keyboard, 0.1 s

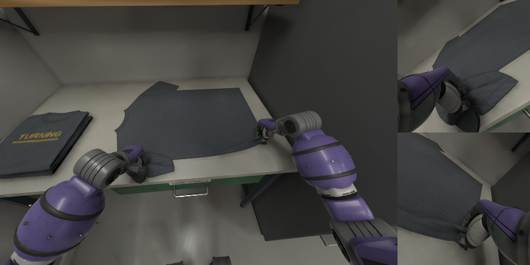R 276 471 380, 0 100 1, -10 0 99, 15, tips 16 35 122, 20 62 124, 4 66 124, -12 66 122. L -217 471 242, 0 100 0, 9 0 -100, 13, tips 16 -37 122, 21 -63 123, 4 -66 123, -12 -67 122. Base. Head -6 49. Camera 1285, 0 75 66, 100 0 0

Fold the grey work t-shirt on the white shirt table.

R> a1 w2 z13 L> w1 z15
